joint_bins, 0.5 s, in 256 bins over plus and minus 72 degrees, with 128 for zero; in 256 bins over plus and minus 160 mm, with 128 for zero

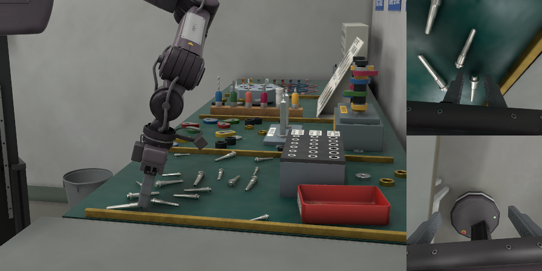R joints -8 1 -3 112 3 -104 24, 404 -215 1004, 0 0 -100, -41 -91 0, 110. L joints 49 52 -80 91 -65 -9 2, 391 217 931, -12 -23 -97, 88 -48 0, 33. Torso joints 945. Base. Camera 1348 -226 1311, -83 51 -23, 53 85 -1

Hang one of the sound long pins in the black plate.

128 128 128 128 128 128 128 255 127 127 127 125 130 128 126 0 128 128 128 128
